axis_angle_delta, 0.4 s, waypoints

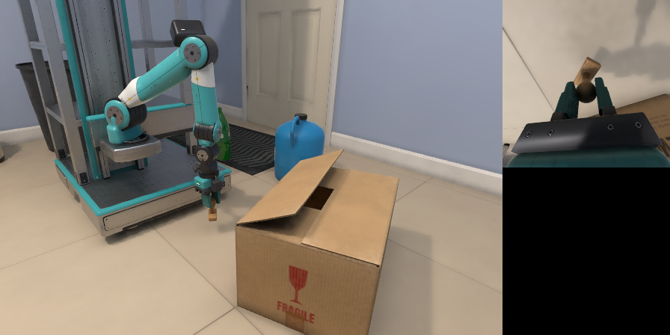R 482 64 126, 1 3 -100, -8 100 3, 30. Camera 1333 -479 674, -70 60 -39, 65 76 0

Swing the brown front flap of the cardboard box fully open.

position: 5.0 1.6 11.3; rotation: 0.28 -0.03 -0.96 25.4; gripper: 0.0
